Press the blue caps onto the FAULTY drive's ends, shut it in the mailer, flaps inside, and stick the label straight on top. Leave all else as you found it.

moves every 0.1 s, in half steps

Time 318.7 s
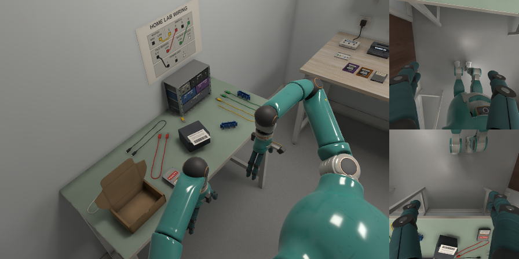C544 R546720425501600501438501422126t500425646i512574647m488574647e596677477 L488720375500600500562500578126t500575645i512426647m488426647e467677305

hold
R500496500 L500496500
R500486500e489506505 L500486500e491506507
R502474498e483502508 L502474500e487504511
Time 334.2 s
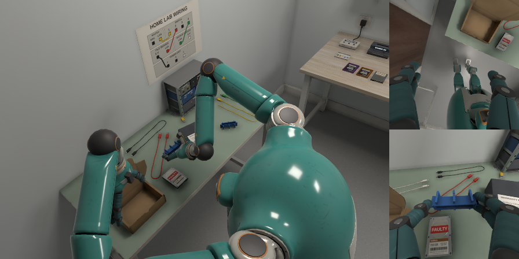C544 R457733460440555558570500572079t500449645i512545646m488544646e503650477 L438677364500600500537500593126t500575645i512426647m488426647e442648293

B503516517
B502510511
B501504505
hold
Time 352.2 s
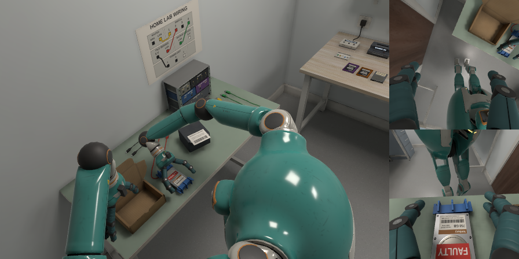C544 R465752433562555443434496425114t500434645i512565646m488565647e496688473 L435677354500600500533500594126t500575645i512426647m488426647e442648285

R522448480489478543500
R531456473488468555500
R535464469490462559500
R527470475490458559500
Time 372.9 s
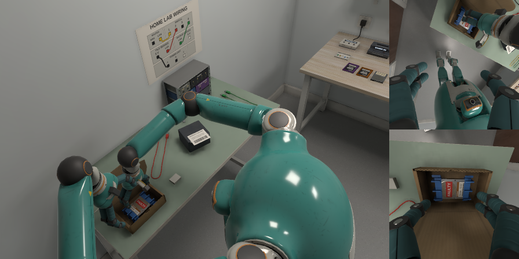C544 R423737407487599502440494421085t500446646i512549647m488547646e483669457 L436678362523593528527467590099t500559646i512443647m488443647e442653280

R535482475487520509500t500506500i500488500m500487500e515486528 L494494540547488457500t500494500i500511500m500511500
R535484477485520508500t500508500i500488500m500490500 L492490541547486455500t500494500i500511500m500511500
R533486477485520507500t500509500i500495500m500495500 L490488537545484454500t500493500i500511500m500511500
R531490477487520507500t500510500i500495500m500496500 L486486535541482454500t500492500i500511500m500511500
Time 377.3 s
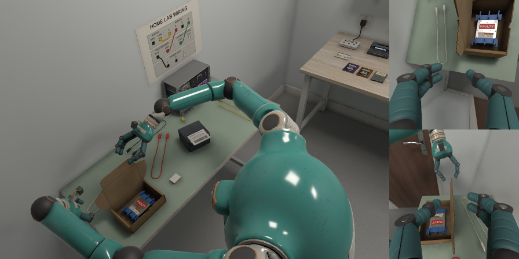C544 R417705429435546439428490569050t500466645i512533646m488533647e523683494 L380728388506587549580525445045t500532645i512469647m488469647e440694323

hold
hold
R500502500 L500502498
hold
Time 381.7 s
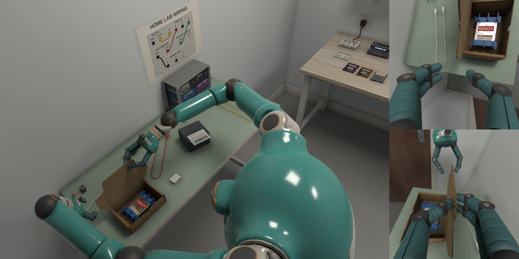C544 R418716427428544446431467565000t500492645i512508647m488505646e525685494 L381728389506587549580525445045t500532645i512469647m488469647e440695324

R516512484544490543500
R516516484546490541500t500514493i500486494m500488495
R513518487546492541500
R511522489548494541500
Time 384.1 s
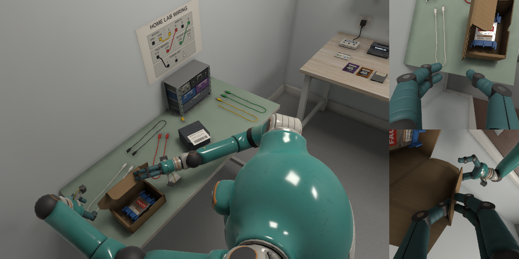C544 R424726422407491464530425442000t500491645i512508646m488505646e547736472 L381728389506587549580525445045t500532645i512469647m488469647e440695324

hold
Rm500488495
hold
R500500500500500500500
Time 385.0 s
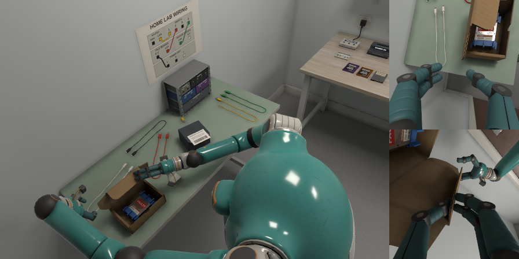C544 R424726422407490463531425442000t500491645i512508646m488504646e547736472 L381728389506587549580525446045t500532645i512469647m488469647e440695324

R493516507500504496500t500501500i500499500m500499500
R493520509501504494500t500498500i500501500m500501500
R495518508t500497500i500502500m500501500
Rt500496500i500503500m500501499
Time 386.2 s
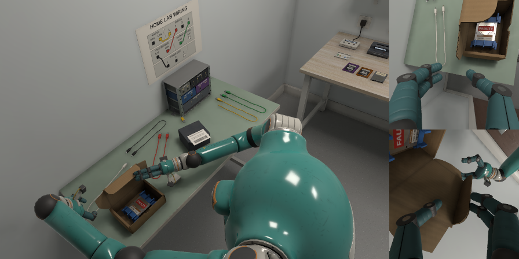C544 R423728423407492465528424441050t500468645i512537646m488534646e547736472 L381728389506587549580525445045t500532645i512469647m488469647e440695324

Ri500493501m500496500
Rm500496500
Rm500496500
R502500498m500496500
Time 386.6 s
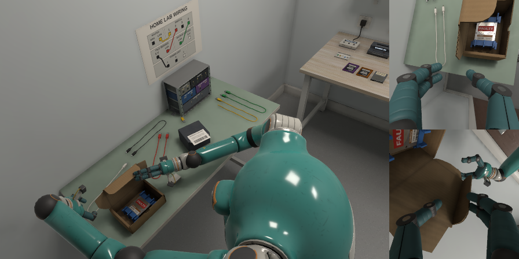C544 R423728423407492465528424441047t500468645i512531646m488532647e547736472 L381728389506587549580525446045t500532645i512469647m488469647e440695324

R510496497m500496500
R523492494m500496500
R535486494
R547484497
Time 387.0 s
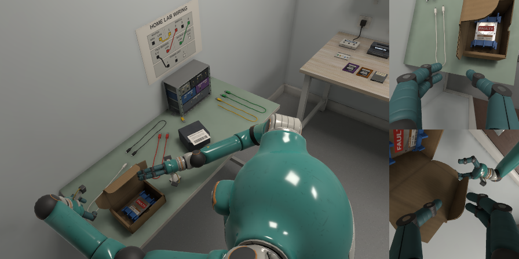C544 R429726422406493465527424441045t500468645i512531646m488529647e550734474 L381728389506587549580525445045t500532645i512469647m488469647e440695324

R552482503m500500499
R553482514502500500500m500502500
R545484527506500499500
R537488534519500494500
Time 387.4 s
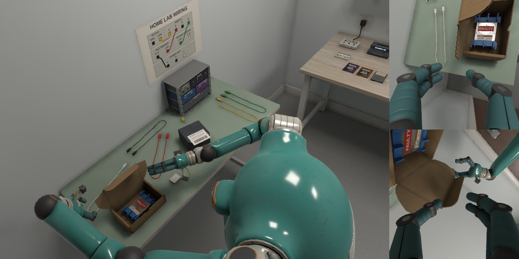C544 R440723426406495465526426439046t500468645i512531646m488530647e560730480 L381728389506587549580525445045t500532645i512469647m488469647e440695324

R522492537539502488500
R510496535556500482500m500501500
R504500535563498478500
R500504534563494478500
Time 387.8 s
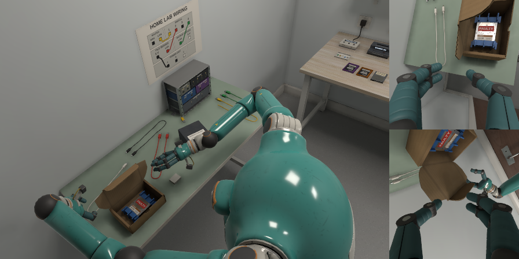C544 R442723433408521468519453414046t500468645i512531646m488531647e554700497 L381728389506587549580525446045t500532645i512469647m488469647e440695324

R497504532559492478500
R495504532559488478500
R493504529557484478500e462400502
R491506529555480476500e460414494
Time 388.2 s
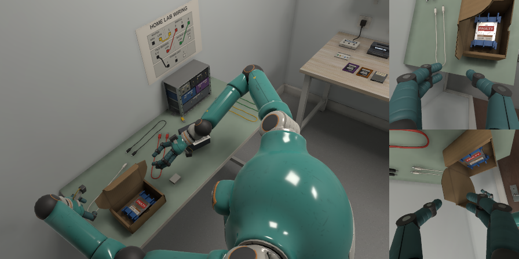C544 R441725440416548475523490403046t500468645i512531646m488531647e545674500 L381728389506587549580525445045t500532645i512469647m488469647e440695324

R491506527555478474500
R489506529555474472500
R487508527553470471500
R487508527549468471500
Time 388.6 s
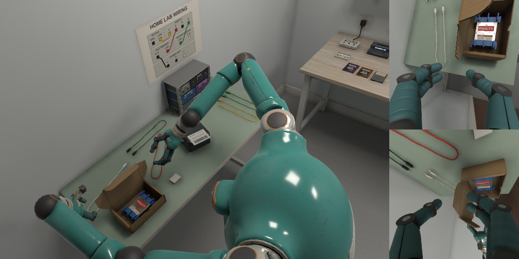C544 R439727447432572484543521412046t500468645i512531646m488531647e536657497 L381728389506587549580525445045t500532645i512469647m488469647e440695324

R485510529545468471500
R482510522537472474500
R478506502524480482500
R479502490513488489500
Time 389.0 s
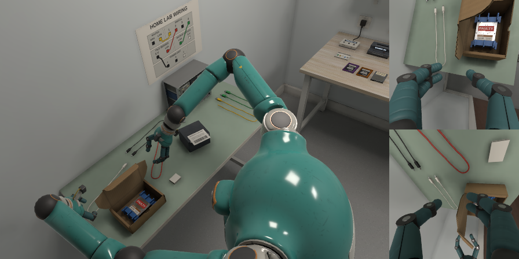C544 R436729450447584491562531428046t500468645i512531646m488531647e525650492 L381728389506587549580525445045t500532645i512469647m488469647e440695324

R489502491
hold
hold
R491502493498496498500t500502500i500499500m500498500 L505504511t500499500i500502500m500502500
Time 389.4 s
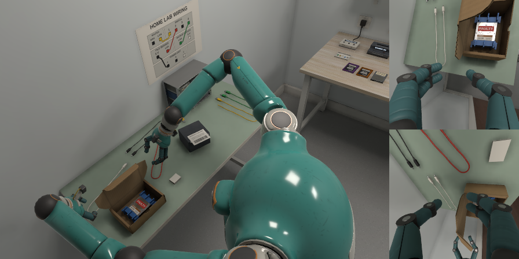C544 R435729449449585491563531429046t500468645i512531646m488531647e523649491 L381728389506587549580525446045t500532645i512469647m488469647e440695324

R481504486496494496500t500505500i500496500m500495500 L510508521t500495500i500505500m500505500
R476508477496494496500 L517512528498502500500
R477512473t500505500i500496500m500495500 L521514528t500495500i500505500m500505500
R479514474t500505500i500496500m500495500 L523514527500500500500t500495500i500505500m500505500
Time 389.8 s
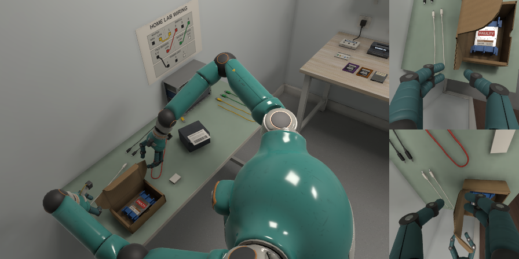C544 R430732444451586488567528431036t500473645i512527646m488526647e517650488 L385731395506587548580525445035t500527645i512475646m488475646e442697326

R482512478t500505500i500496500m500495500 L520512522t500495500i500505500m500505500
R486508482t500505500i500496500m500495500 L516508518t500495500i500505500m500505500
R491504489t500505500i500496500m500495500 L509506511t500495500i500505500m500505500
R494502495t500505500i500496500m500495500 L504504504t500495500i500505500m500505500
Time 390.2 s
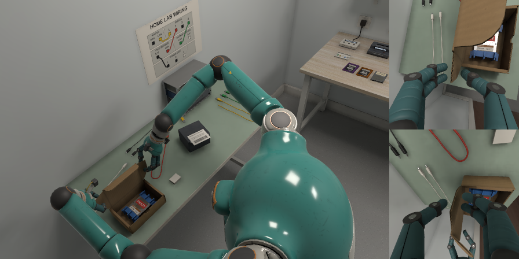C544 R427733441451586488566528431025t500479645i512523646m488520647e512652486 L388732398506587548580525445023t500521645i512480646m488480646e443700327

Rt500505500i500496500m500495500 Lt500496500i500505500m500505500
Rt500505500i500496500m500495500 Lt500496500i500505500m500505500
Rt500505500i500496500m500495500 Lt500496500i500505500m500505500
Rt500505500i500496500m500495500 Lt500496500i500505500m500505500
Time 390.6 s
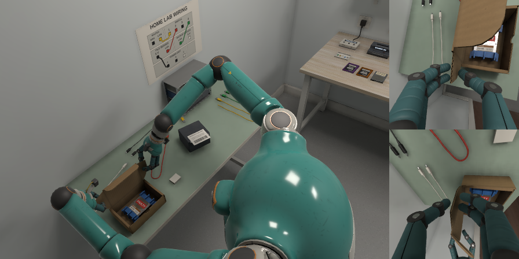C544 R427733441451586488566528431014t500485645i512518646m488514647e512652486 L388733398506587548580525445013t500516645i512486647m488486647e443700327

Rt500505500i500496500m500494500 Lt500496500i500505500m500505500
Rt500505500i500496500m500494500 Lt500496500i500505500m500505500
Rt500505500i500496500m500494499 Lt500496500i500505500m500505500
Rt500505500i500496500m500494499 Lt500496500i500505500m500505500
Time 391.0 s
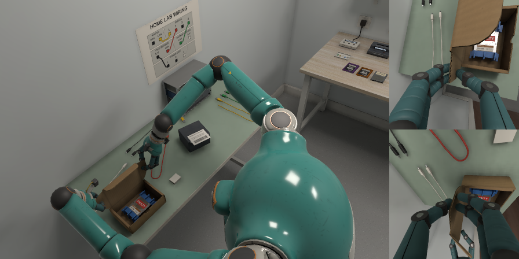C544 R427733441451586488566528431005t500490645i512514646m488509647e512652486 L388733398506587549580525445004t500512645i512491647m488491647e443700327

R500500500t500502500i500496500m500499499 Lt500496500i500505500m500505500
Rt500499500i500496501 Lt500499500i500501500m500501500
Ri500496500 Lt500496498i500503498m500503498
Ri500495500m500499500 Lt500492496i500506497m500506497
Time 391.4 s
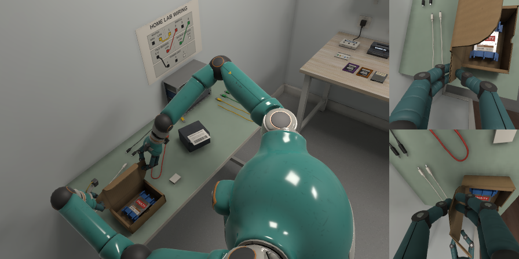C544 R427733441451586488566528431003t500490646i512510647m488509646e512652486 L388732398506587549580525445000t500510645i512493647m488493647e443700327

Rt500506498i500499499m500497499 Lt500490495i500508496m500508496
Rt500510496i500497498m500494498
Rt500513494i500495497m500492497 Lt500490496m500508497
Rt500511495i500493497
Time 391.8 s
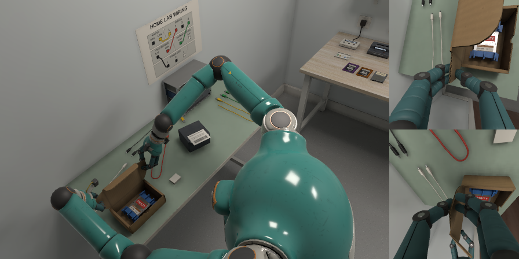C544 R427733441451586488566528431000t500492645i512510646m488508646e512652486 L388733398506587548580525445000t500509645i512493646m488493646e443700327

Rm500492497
L500500498
hold
R502500498496512498500 L502500498498490496500
R507500493488530495500 L509498495495474489500
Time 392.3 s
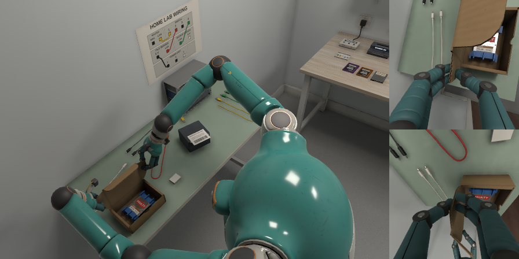C544 R427733441451587489562526426000t500493645i512509646m488508646e512652486 L388732398506588548583522449000t500509645i512493646m488493647e443701327

R509500489483542492500 L513498493496460483500
R509500487481544492500 L513500493496456481500
R508502485481544494500e492498495 L515500495498456480500
R506502485480544496500i500495498m500490496 L514500497498456480500i500506498m500510496
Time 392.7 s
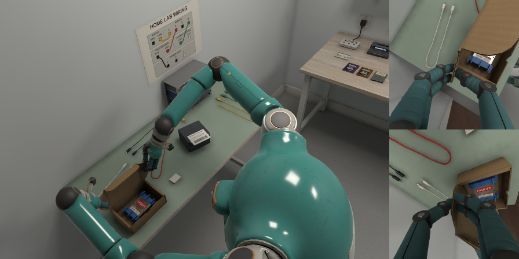C544 R429733438453588493535512407000t500493645i512508646m488509647e511652485 L391733396502588547597509478000t500509645i512495646m488492647e445705325

R504500482478544500500 L516500500500456480500
R504500482478542502500 L518498502504458480500
R502500482480542502500 L517500506506458481500
R500500480479544504500 L517500506506458483500
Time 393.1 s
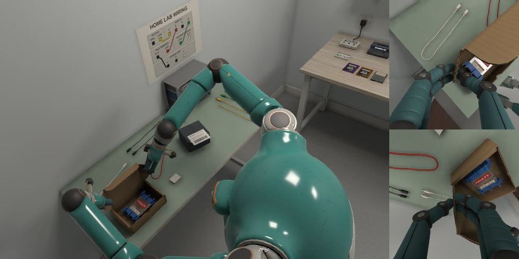C544 R430733435450587495504497400000t500493645i512508646m488508647e510654485 L394733396499587549599495510000t500509645i512494646m488492647e447711324

R498502480479544506500 L517500506508458483500
R496502481479542508500 L517500508512456483500
R494502481481542510500e486516495 L517500510514458483500
R494502481483542512500 L515500510514458485500
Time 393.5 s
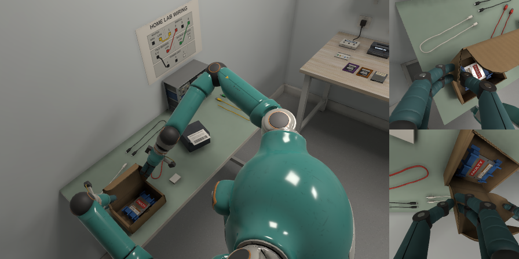C544 R430734432444583500473482405000t500493645i512509646m488508647e508658485 L397732397493584554590481540000t500509646i512494647m488493646e452718324

R494502481485542512500 L515500512513458487500
R492500483484542514500 L515500512515458488500
R490500483486542517500 L515500514517460490500
R488502485488542517500 L515502514519460492500
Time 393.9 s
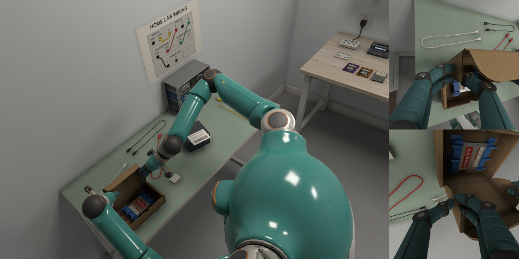C544 R428734429438577511447469421000t500493644i512509646m488508647e504664482 L399733399482579559572469563000t500510646i512494647m488493646e458726325

R496506483496530520500 L515504508522470498500
R508512481509514525500t500508497i500493497m500490495 L521510496525486511500
R518518480519500530500 L524516486528500521500
R522522480521494530500e482540482 L526520483527508527500
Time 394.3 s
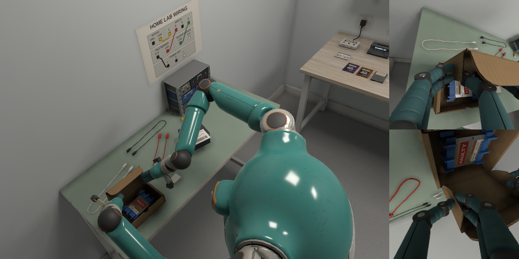C544 R430736426426563522447464423000t500494644i512510647m488509647e499672479 L403735397470565570568464563000t500510646i512494647m488493646e469738322

R522524482521492528500 L524522484527510527500
R520526484523490527500 L522524486527510527500
R518530484525488527500 L520526486525512529500
R518530486526486525500 L518528486523514529500
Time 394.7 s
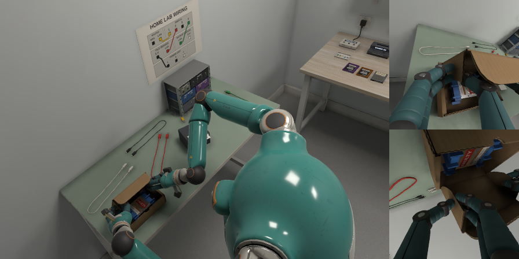C544 R434740423413543525459468414000t500494644i512510647m488509647e496681475 L406740393464544582579469552000t500510646i512493647m488493646e484748313

R517530488526486523500 L515530488523516531500
R515532490528486523500e489540475 L513530489521516530500
R511528493524488519500 L511526493516512524500
L506514499509506513500
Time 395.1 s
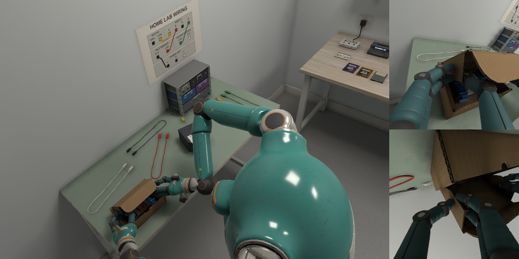C544 R436745422406526524470478407000t500494644i512510647m488509647e494689470 L408744391463527589588479543000t500510646i512494646m488493647e492752306

hold
Rt500507498i500491496m500489495
Lt500488494i500506498m500508497
L500500500500500500500
hold
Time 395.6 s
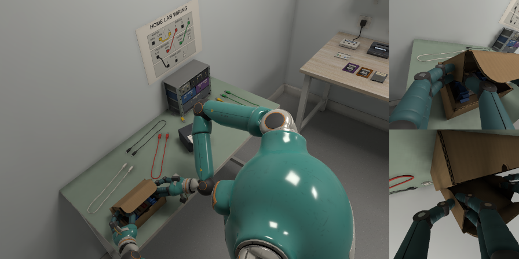C544 R436745422406526524470478407000t500494645i512510647m488509647e494690470 L408744390462526589588479543000t500510646i512494646m488493647e493752306

hold
hold
L500500500500500500500
hold
